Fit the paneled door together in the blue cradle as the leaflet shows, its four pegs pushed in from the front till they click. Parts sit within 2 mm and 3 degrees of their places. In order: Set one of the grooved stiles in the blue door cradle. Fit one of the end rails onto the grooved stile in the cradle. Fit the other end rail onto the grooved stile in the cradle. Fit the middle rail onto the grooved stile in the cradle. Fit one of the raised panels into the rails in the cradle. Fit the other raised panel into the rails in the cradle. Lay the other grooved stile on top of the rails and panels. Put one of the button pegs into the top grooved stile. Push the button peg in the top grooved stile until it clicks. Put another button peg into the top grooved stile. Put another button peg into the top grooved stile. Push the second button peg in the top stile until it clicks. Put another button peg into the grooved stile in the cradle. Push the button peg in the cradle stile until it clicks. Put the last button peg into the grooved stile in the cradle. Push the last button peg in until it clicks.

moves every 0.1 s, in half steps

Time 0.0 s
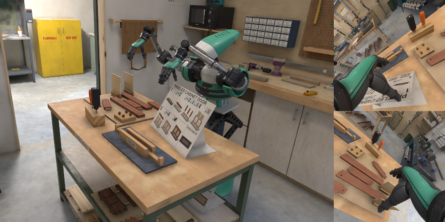C522 R455594739501600500423501436096t515488623i521606624m504606625r487607622l472604602e502602810 L510603631499600500577500564096t515512623i521394624m504394625r487393622l472396602e600589611

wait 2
Ri501500500r500489501l500498501
Ri502500500m501500500r500458494l502476507
Ri502500500m502500500r502437467l506446496
Rm502500500r503449447l507439468
Rr502477457l505461455
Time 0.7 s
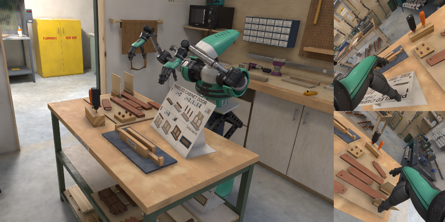C522 R455594739501600500423501436096t515488623i523605624m505606625r488550603l476563606e502602810 L510603631499600500577500564096t515512623i521394624m504394625r487393622l472396602e600589611

Rl501488464
Rr500500496l500500486
Rr500500498l500502495
Rr500500498l500501497
Rr500500498 Li501500500r500511501l500502501
Rr500500498l501500498 Li502500500m501500500r500542494l502524507
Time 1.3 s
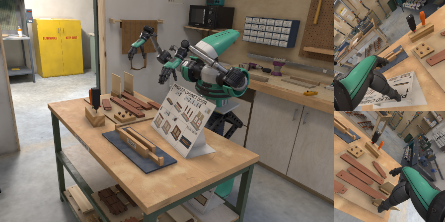C522 R455594739501600500423501436096t515488623i523606624m506606625r490540569l478539561e502602810 L510603631499600500577500564096t515512623i521394624m504394625r487393622l472396602e600589611

Rr500500498l501500499 Li502500500m502500500r502563467l506554496
Lr503551448l507561468
Ll504537454
Rr500501499 Ll502511463
Ll500500484
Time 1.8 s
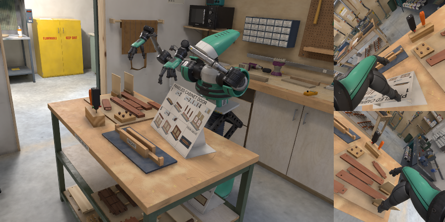C522 R455594739501600500423501436096t515488623i523606624m506606625r490540567l479539559e502602810 L510603631499600500577500564096t515512623i523394624m506394625r490461571l478461565e600589611

Lr500499495l501500495
R501494502 L501494502l500500498
R503484501e500490500 L503484501e492502503
R503472501e501476502 L503472501e491498503
R504462501e503464501 L503460503e492488507
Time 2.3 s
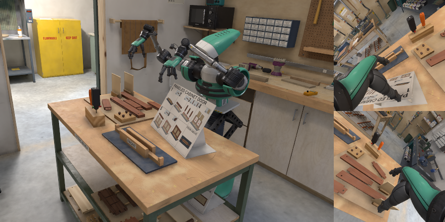C522 R455592740501600500423501436096t515488623i523606624m506606625r490540566l479539559e502600809 L510601631499600500577500564096t515512623i523394624m506394625r490460567l479461560e599589612

R505454503499500503500e500460500 L503450503499500503500e489480512
R503452503e499462496 L503452501e491478511
R498460501500500500500e499462498 L500460500e495474510
R497464499e502462499 L498466501e497472510
R499468498e505464503 L500468500e501474510
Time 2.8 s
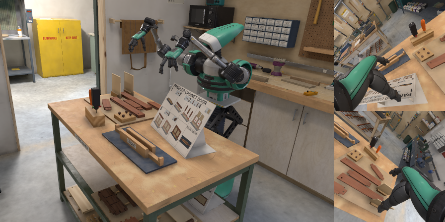C522 R456579740500600500423500436096t515488623i523606624m506606625r490540566l479539559e503589809 L511587631498600500577502564096t515512623i523394624m506394625r490460566l479461560e597582615

R502468499e503466501 L502470499e501474508
R500466500e503466501 L500466500e499472509
R500464500e503464501 L500464500e499472509
R500462500e502462499 L500462500e497470510
R500466500e502464499 L500466500e499472509
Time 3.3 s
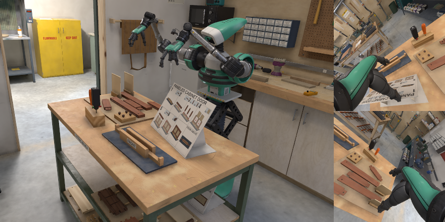C522 R456570740500600500423500436096t515488623i523606624m506606625r490540566l479539559e503579809 L511578631498600500577502564096t515512623i523394624m506394625r490460566l479461560e597575617

R500466500e502468499 L500468500e499474509
R500468500e500470500 L500470500e499474509
R499462498e499464498 L500464500e497470510
R499458498e501458497 L499456498500500500500e498464511
R500462500e502460499 L499462498e497468510
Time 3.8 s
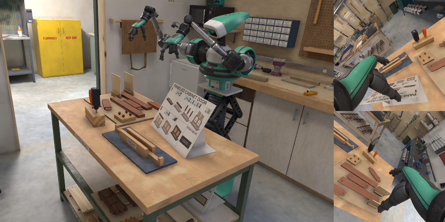C522 R455560740500600500423500436096t515488623i523606624m506606625r490540566l479539559e503570808 L511568631499600500577501564096t515512623i523394624m506394625r490460566l479461560e596567619

R500466500e499466498 L500466500e496472508
R499462498e498466494 L500464500e495472510
R499466498e499466496 L500466500e494472508
R500468500e499470496 L499468498e495478510
R500472500499500498500e497472497 L499472498499500498500e494480508
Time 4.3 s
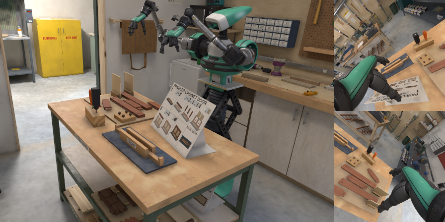C522 R455550740500600500423500436096t515488623i523606624m506606625r490540566l479539559e503561807 L510559631499600500577501564096t515512623i523394624m506394625r490460566l479461560e595560622

R499480498e500476500 L498482501e492488507
Re499490498 Le494502506
L500502500502500499500
hold
hold
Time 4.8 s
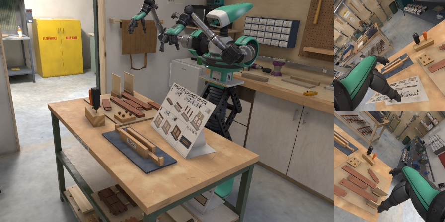C522 R455548739501600500423501436096t515488623i523606624m506606625r490540566l479539559e503559807 L510557631500600500577500564096t515512623i523394624m506394625r490460566l479461560e594559623

hold
R494516489t500503501i500494501m500497500
R488536477t500508501i500489501m500492500
R483558463t500512501i501486501m500488500
R479574456502502499500t500512500i501488500m500488500
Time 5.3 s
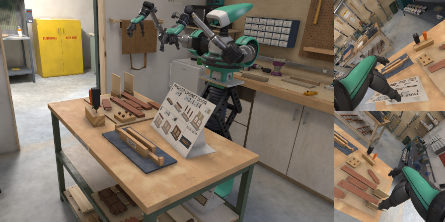C522 R453555735501600500423501436086t515496624i523594626m506599625r490540566l479539559e503560807 L510557631500600500577500564096t515512623i523394624m506394625r490460566l479461560e594559623

R478588455t500511500i500489500m500488500
R480594454501502502500t500512500i500496500m500488500
R481596458t500507500i500495500m500495500
R482596460t500505500i500496500m500495500
R482598460t500504500i500497500r500500499
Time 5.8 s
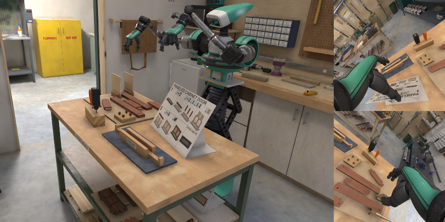C522 R447581723501600501422501437059t515510624i524583626m506585625r490540566l479539559e502566806 L510557631500600500577500564096t515512623i523394624m506394625r490460566l479461560e594559623

R483600462t501516499i499493500m500491499r500500497l500500498
R483600463498502501500t500503500i500498500m500498500r500500499l500500501
R483602463t500497500i500501500r500500501l500500501
R484600465
R487600467e493524479
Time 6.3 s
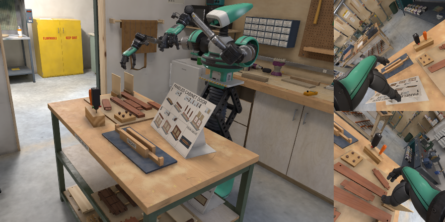C522 R443606714501600501422501438051t515514624i524581626m506581625r490540566l479539560e500573802 L510557631500600500577500564096t515512623i523394624m506394625r490460566l479461560e594559623

R487602467m500501500e491522473
R485602467499502503500
R485604469
R486602471
R488602472
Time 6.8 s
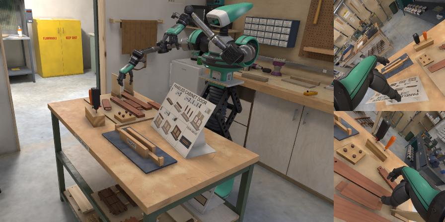C522 R439633705501600500421501439054t515512624i524582626m506582625r490540566l479539560e498581794 L510557631500600500577500564096t515512623i523394624m506394625r490460566l479461560e594559623

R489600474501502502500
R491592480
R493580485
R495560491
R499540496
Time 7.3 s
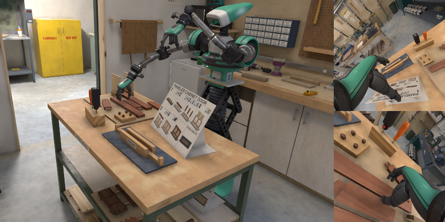C522 R436659699500600501421501439054t515512624i524582626m506582625r490540566l479539560e499591785 L510557631500600500577500564096t515512623i523394624m506394625r490460566l479461560e594559623

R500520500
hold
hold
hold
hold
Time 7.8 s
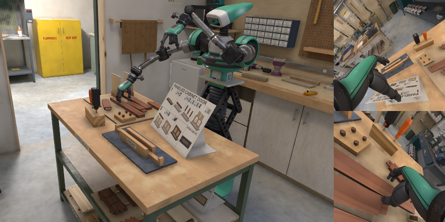C522 R436662699500600501421500439054t515512624i524582626m506582625r490540566l479539560e499592784 L510557631500600500577500564096t515512623i523394624m506394625r490460566l479461560e594559623

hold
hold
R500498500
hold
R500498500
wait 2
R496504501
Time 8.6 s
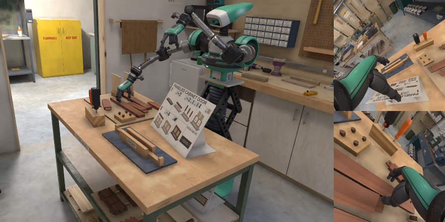C522 R436662699500600500421500439054t515512624i524582626m506582625r490540566l479539560e499592784 L510557631500600500577500564096t515512623i523394624m506394625r490460566l479461560e594559623

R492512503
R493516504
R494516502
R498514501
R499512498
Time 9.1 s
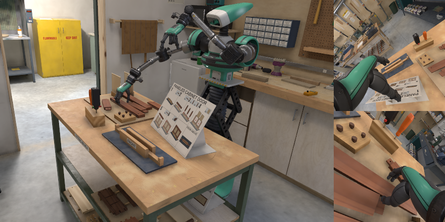C522 R435665700500600500421500439054t515512624i524582626m506582625r490540566l479539560e499593782 L510557631500600500577500564096t515512623i523394624m506394625r490460566l479461560e594559623

R497506497
R492502496
R492500494
R494500494
hold
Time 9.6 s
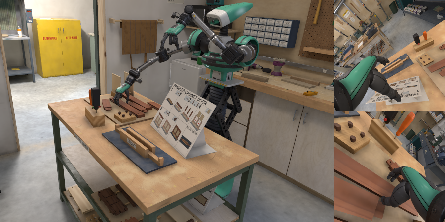C522 R433667699500600500421500439056t515510624i524582626m506582625r490540566l479539560e499594780 L510557631499600500577500564096t515512623i523394624m506394625r490460566l479461560e594559623

R497498499t500502500
hold
Rt499502500
R500500500t499502500
hold
R500504500
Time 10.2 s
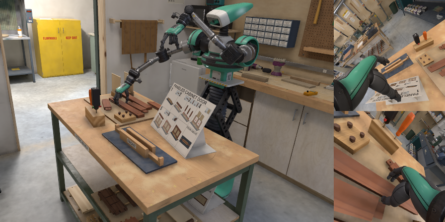C522 R433666698500600500421500439054t515512624i524582626m506582625r490540566l479539560e499594780 L510557631500600500577500564096t515512623i523394624m506394625r490460566l479461560e594559623

R500510500499500498500
R500512500t500501500
R499510498
R499510498t501500500
R500510500
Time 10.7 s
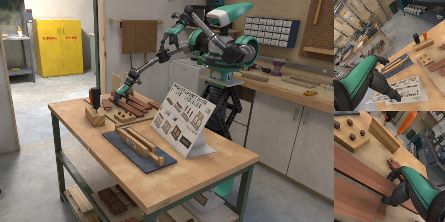C522 R433669698501600500421501439054t515512624i524582626m506582625r490540566l479539560e499595778 L510557631500600500577500564096t515512623i523394624m506394625r490460566l479461560e594559623

R500508500
R500506500
R500500500
hold
hold
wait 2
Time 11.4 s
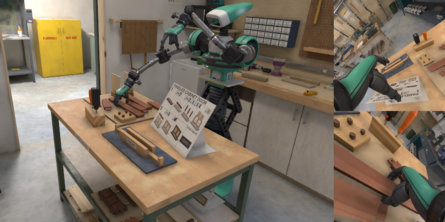C522 R432670698501600500421500439054t515512624i524582626m506581625r490540566l479539560e499596778 L510557631500600500577500564096t515512623i523394624m506394625r490460566l479461560e594559623

Rm501501500
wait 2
R503496501500498500500
R503492503
R503492503
Rm499500500
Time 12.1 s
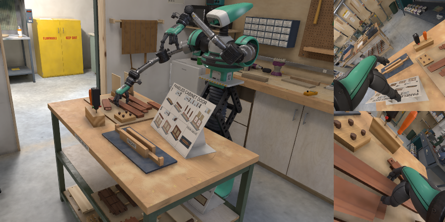C522 R433669699500600500421500439054t515512624i524582626m507582625r490540566l479539560e499595779 L510557631500600500577500564096t515512623i523394624m506394625r490460566l479461560e594559623

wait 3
Rt500502500i498497500m498497500
Rt502518500i498490500m498490501
Rt502524500i499487500m498487499
Rt505535491i499498500m500497500
Rt505538487i499490500m500489500
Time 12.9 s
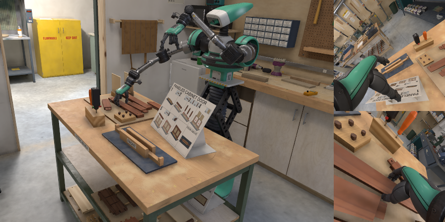C522 R433669699501600500421501439044t516518626i522578626m504578626r490540566l479539560e499595779 L510557631500600500577500564096t515512623i523394624m506394625r490460566l479461560e594559623

Ri500483497m500484495
Rt502529489i500479497m500478493
Rt501528490
Rt501531490i500482498m501481495
Rt501532489m501483496
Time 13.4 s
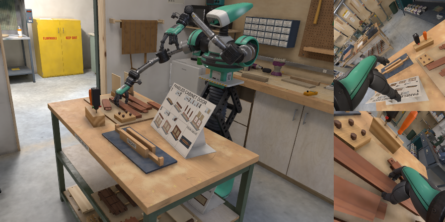C522 R433669699501600500421501439042t519523625i523581626m503580626r490540566l479539560e499595779 L510557631500600500577500564096t515512623i523394624m506394625r490460566l479461560e594559623

Rt500532489
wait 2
R500490500500498500500
R500480500500496500500
R500468500500494500500
R500458500500494500500
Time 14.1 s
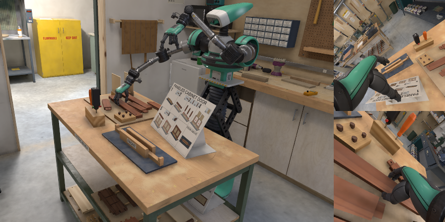C522 R433667698501600500422501437043t518523625i523581626m504580626r490540566l479539560e499594780 L510557631500600500577500564096t515512623i523394624m506394625r490460566l479461560e594559623

R500446500
R502440499500498500500
R501440502
R500442500
R500452500
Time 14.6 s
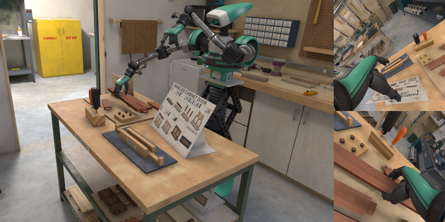C522 R433653699500600501424501435043t518523625i523581626m504580626r490540566l479539560e498589784 L510557631500600500577500564096t515512623i523394624m506394625r490460566l479461560e594559623

R500464500
R500478500
hold
hold
hold
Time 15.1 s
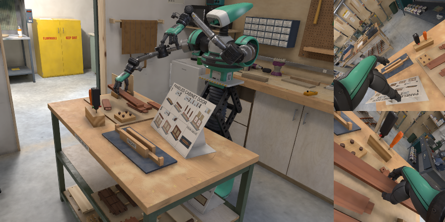C522 R433646699501600501424501435043t518523625i523581626m504580626r490540566l479539560e497587785 L510557631500600500577500564096t515512623i523394624m506394625r490460566l479461560e594559623

hold
hold
R502500499
hold
hold
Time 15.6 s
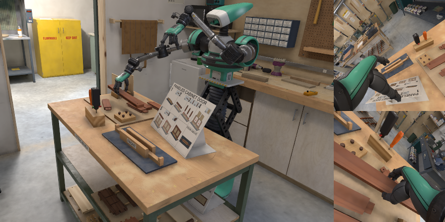C522 R433647698501600501424501435043t518523625i523581626m504580626r490540566l479539560e497587785 L510557631500600500577500564096t515512623i523394624m506394625r490460566l479461560e594559623

hold
R509488497496498493500 Lt500495501i501509501m500506500
R519478494493498485500 Lt500489501i501514501m500511500
R528466488490496478500 Lt500489501i500514500m500512500
R535460484488494470500 Lt500488500i500511500m500512500
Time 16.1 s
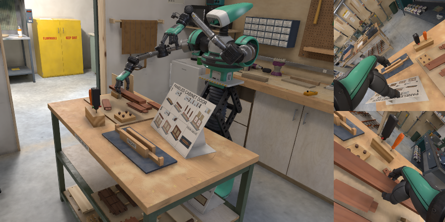C522 R436644697508600498425504434043t518523625i523581627m504580626r490540566l479539560e497587785 L510557631500600500577500564085t515504624i524406625m506402625r490460566l479461560e594559623

R538456483487494467500 Lt500488500i500512500m500512500
R540456482486492465500 Lt500488500i500512500m500512500
R540454482486492465500 Lt500488500i500505500m500512500
R540454482486492465500 Lt500496500i500504500m500505500
R542454481488494464500 Lt500497500m500504500
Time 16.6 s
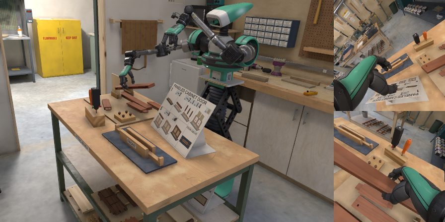C522 R449631692541590487434519427043t518523625i523581627m503580626r490540566l479539560e496585783 L510557631500600500577500564050t515486624i524421625m506421625r490460566l479461560e594559623

R544456479488494464500e495494485 Lt500499500
R542456480486494465500 L504498499506500500500t501487498i499506499m500507498r500500498l500500498
R542456481486492465500 L506496498515498501500t500499500i500501500m500501500r500500499l501500500e507496496
R542458481486492465500 L506496498523496501500t499500500i500499500e516486490
R544458479486492465500 L508494497530496500500t499504501r500500501l500500501e520484489
